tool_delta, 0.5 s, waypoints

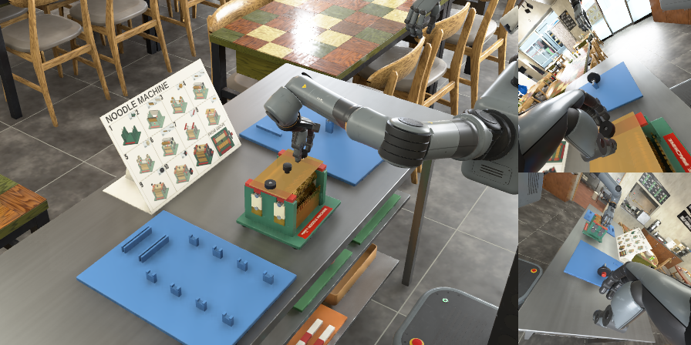R 534 893 2004, 1 100 1, -82 1 -57, 31, tips 17 23 123, 26 70 125, 6 70 125, -15 70 121. L 114 1004 1473, 1 100 0, -39 1 -92, 35, tips 17 -21 123, 26 -73 125, 6 -73 125, -15 -73 121. Base. Camera 1172, 0 59 81, 100 0 0

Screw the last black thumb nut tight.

R500500500500500500500t500500500i500500500m500500500r500500500 L501500500501501393501t500500500i500500500m500500500r500499500 B500500499
